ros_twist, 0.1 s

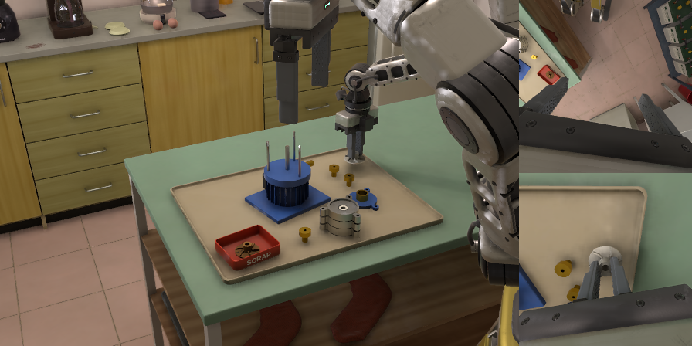R 432 -535 54, 0 0 -100, -53 -85 0, 18. L 321 244 530, 0 0 -100, 0 100 0, 110. Base. Camera 110 899 804, 34 -81 -49, -93 -37 -3

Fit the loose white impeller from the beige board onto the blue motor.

right_twist: {linear: {x: 0.006, y: 0.007, z: 0.223}, angular: {x: 0.00, y: 0.00, z: 0.00}}
right_gripper: {position: 0.011}
left_twist: {linear: {x: 0.000, y: 0.000, z: 0.000}, angular: {x: 0.00, y: 0.00, z: 0.00}}
left_gripper: {position: 0.110}
cmd_vel: {linear: {x: 0.000, y: 0.000}, angular: {z: 0.00}}
